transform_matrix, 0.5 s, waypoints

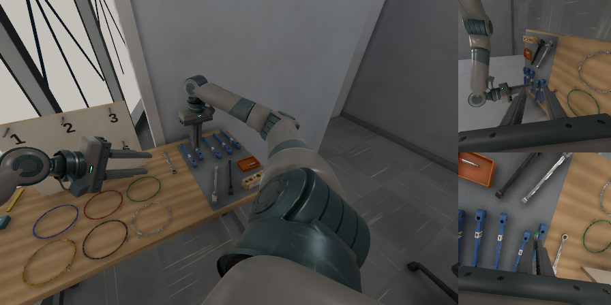R 540 -642 96, 6 10 -99, 45 89 12, 8. L 517 -359 226, -18 -82 -55, 9 54 -83, 40. Camera 94 -80 626, 35 -69 -63, -89 -45 0
right matrix: -0.893 0.446 0.060 0.540 0.450 0.887 0.102 -0.642 -0.008 0.118 -0.993 0.096; gripper: 0.008
left matrix: -0.981 0.085 -0.176 0.517 0.193 0.544 -0.817 -0.359 0.026 -0.835 -0.550 0.226; gripper: 0.040

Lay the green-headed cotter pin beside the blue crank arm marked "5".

right matrix: -0.784 0.621 0.002 0.547 0.621 0.784 0.003 -0.712 0.000 0.003 -1.000 0.027; gripper: 0.000
left matrix: -0.980 0.085 -0.178 0.517 0.195 0.544 -0.816 -0.358 0.027 -0.835 -0.549 0.226
